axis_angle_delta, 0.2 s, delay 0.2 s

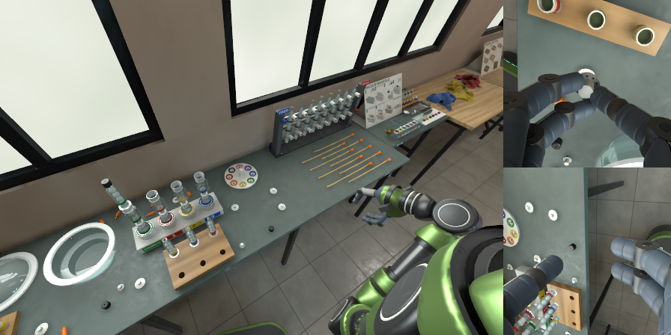R 390 -431 1109, 37 17 -91, -83 -38 -41, 41, tips 0 -29 145, 12 28 147, -12 28 147. L 303 757 930, -8 -7 -99, 89 44 -11, 0, tips 0 11 145, 12 -11 146, -12 1 144. Base. Camera 110 -13 1692, 66 -12 -74, -18 -98 0

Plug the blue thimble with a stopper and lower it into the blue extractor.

right position: 0.0 0.0 0.0; gripper: 4.1; thumb: 0.0 -0.1 0.0; index: 0.0 0.0 0.0; middle: 0.0 0.0 0.0
left position: -2.3 4.3 -6.7; rotation: 0.19 0.01 0.98 9.1; thumb: 0.0 -0.5 -0.2; index: 0.0 0.8 -0.3; middle: 0.0 0.1 -0.1
base: 0.0 0.0 0.0
